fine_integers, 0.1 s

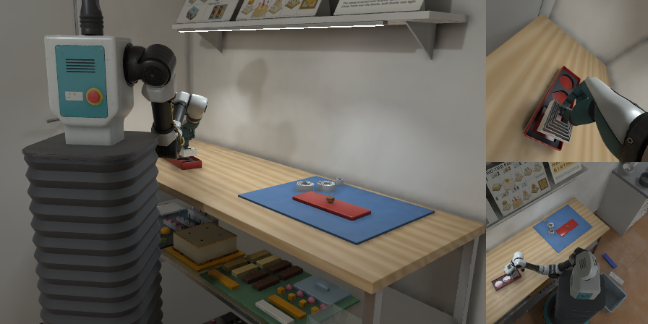R 561 -139 78, 0 0 -100, 81 58 0, 0, tips 15 39 124, 16 56 125, 7 45 63, -10 43 56, -22 42 51. Base. Camera -1308 -559 500, 97 9 -25, 9 -100 1
56149,-13913,7799,-14365,-27910,22,0,1550,3934,12380,1628,5623,12495,687,4536,6266,-987,4290,5571,-2176,4158,5061,0,0,0

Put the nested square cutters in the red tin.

56183,-13985,7664,-14509,-28038,-63,23,1701,5028,11984,1786,4518,12075,682,4449,6316,-999,4315,5563,-2136,4159,5052,-4,1,4
